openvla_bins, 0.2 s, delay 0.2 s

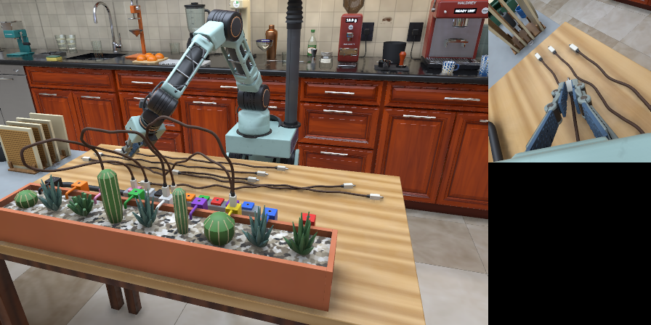R -382 -34 1190, -56 46 69, 70 -19 69, 12. Base. Camera 508, -2 -91 -42

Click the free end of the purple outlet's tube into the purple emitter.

152 114 97 98 140 138 0 128 128 128
